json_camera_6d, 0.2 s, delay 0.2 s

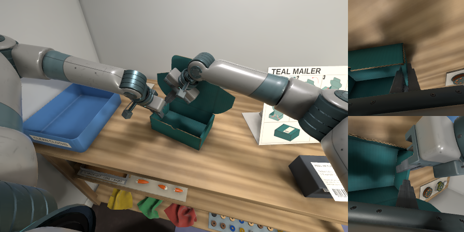R -39 -59 694, -48 36 80, -72 -68 -13, 0. L -65 -7 711, 23 34 91, -87 -35 35, 9. Base. Head 24 44. Camera 531, 1 -71 -70
{"right": {"position": [-0.039, -0.059, 0.694], "rotation": [-0.500, 0.636, -0.587, -0.719, -0.683, -0.128], "gripper": 0.000}, "left": {"position": [-0.065, -0.007, 0.711], "rotation": [-0.441, 0.871, -0.214, -0.869, -0.355, 0.346], "gripper": 0.009}, "base": [0.000, 0.000, 0.000], "head": [0.411, 0.771]}

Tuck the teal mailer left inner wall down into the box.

{"right": {"position": [-0.040, -0.045, 0.708], "rotation": [-0.500, 0.638, -0.586, -0.734, -0.671, -0.105], "gripper": 0.000}, "left": {"position": [-0.064, -0.005, 0.713], "rotation": [-0.442, 0.871, -0.215, -0.868, -0.355, 0.346], "gripper": 0.014}, "base": [0.000, 0.000, 0.000], "head": [0.414, 0.770]}
